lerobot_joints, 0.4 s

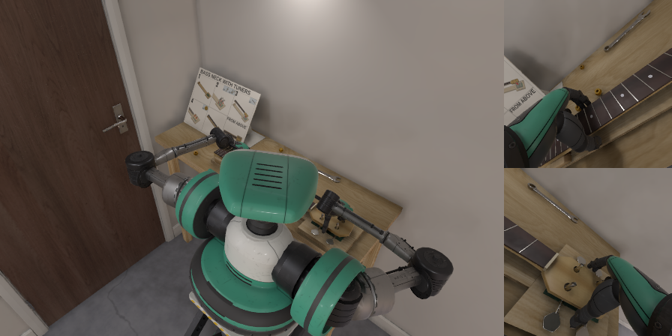R joints 83 31 -89 120 39 -90 89, 445 -5 909, 1 0 -100, 100 0 1, 96, tips 15 -11 123, 23 104 125, 6 105 125, -10 39 66, -22 40 57. L joints 122 102 -122 110 76 -49 12, 449 467 912, -1 0 -100, -100 2 1, 63, tips 15 -8 124, 24 -86 125, 6 -86 125, -10 -41 63, -22 -40 56. Torso joints 248. Base. Camera -373 -349 1890, 56 51 -65, 67 -74 0
{"right_j1.pos": 83.1, "right_j2.pos": 31.1, "right_j3.pos": -88.7, "right_j4.pos": 120.0, "right_j5.pos": 39.1, "right_j6.pos": -90.0, "right_j7.pos": 88.6, "right_grip.pos": 100, "right_thumb_x.pos": 15.0, "right_thumb_y.pos": -11.3, "right_thumb_z.pos": 123.3, "right_index_x.pos": 23.5, "right_index_y.pos": 104.5, "right_index_z.pos": 124.5, "right_middle_x.pos": 6.3, "right_middle_y.pos": 105.4, "right_middle_z.pos": 125.4, "right_ring_x.pos": -9.8, "right_ring_y.pos": 39.0, "right_ring_z.pos": 65.8, "right_little_x.pos": -21.8, "right_little_y.pos": 39.9, "right_little_z.pos": 57.2, "left_j1.pos": 122.4, "left_j2.pos": 101.6, "left_j3.pos": -121.8, "left_j4.pos": 110.2, "left_j5.pos": 75.5, "left_j6.pos": -49.4, "left_j7.pos": 12.2, "left_grip.pos": 65, "left_thumb_x.pos": 15.1, "left_thumb_y.pos": -7.8, "left_thumb_z.pos": 124.4, "left_index_x.pos": 23.9, "left_index_y.pos": -85.6, "left_index_z.pos": 125.4, "left_middle_x.pos": 6.4, "left_middle_y.pos": -85.7, "left_middle_z.pos": 125.4, "left_ring_x.pos": -9.9, "left_ring_y.pos": -41.4, "left_ring_z.pos": 63.5, "left_little_x.pos": -22.0, "left_little_y.pos": -40.0, "left_little_z.pos": 55.9, "t1.pos": 248.0, "forward.pos": 0.0, "left.pos": 0.0, "turn_left.pos": 0.0}

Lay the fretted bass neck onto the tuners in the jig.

{"right_j1.pos": 83.0, "right_j2.pos": 31.3, "right_j3.pos": -88.6, "right_j4.pos": 119.6, "right_j5.pos": 39.6, "right_j6.pos": -89.5, "right_j7.pos": 88.1, "right_grip.pos": 100, "right_thumb_x.pos": 15.4, "right_thumb_y.pos": -12.3, "right_thumb_z.pos": 123.2, "right_index_x.pos": 23.4, "right_index_y.pos": 105.8, "right_index_z.pos": 124.4, "right_middle_x.pos": 6.2, "right_middle_y.pos": 106.1, "right_middle_z.pos": 125.1, "right_ring_x.pos": -10.7, "right_ring_y.pos": 41.9, "right_ring_z.pos": 71.5, "right_little_x.pos": -20.8, "right_little_y.pos": 38.9, "right_little_z.pos": 59.2, "left_j1.pos": 122.5, "left_j2.pos": 101.6, "left_j3.pos": -121.6, "left_j4.pos": 110.2, "left_j5.pos": 75.7, "left_j6.pos": -49.7, "left_j7.pos": 12.1, "left_grip.pos": 65, "left_thumb_x.pos": 15.0, "left_thumb_y.pos": -8.1, "left_thumb_z.pos": 124.6, "left_index_x.pos": 23.8, "left_index_y.pos": -85.7, "left_index_z.pos": 125.4, "left_middle_x.pos": 6.7, "left_middle_y.pos": -85.7, "left_middle_z.pos": 125.4, "left_ring_x.pos": -9.9, "left_ring_y.pos": -40.3, "left_ring_z.pos": 65.6, "left_little_x.pos": -21.8, "left_little_y.pos": -39.7, "left_little_z.pos": 59.1, "t1.pos": 247.9, "forward.pos": 0.0, "left.pos": -0.1, "turn_left.pos": 0.0}
